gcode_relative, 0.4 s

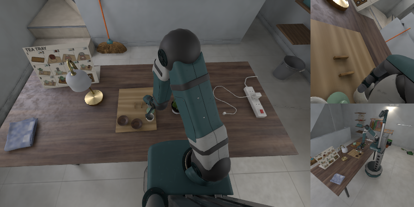R 432 210 76, 7 -8 -99, 81 59 0, 16, tips 15 25 124, 16 69 125, 6 43 75. Base. Head 0 60. Camera 6 173 848, 50 0 -87, 0 -100 0

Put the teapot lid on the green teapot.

G91 G1 X-0.6 Y0.2 Z-28.2 A0.0 B0.0 C0.0 S16.1
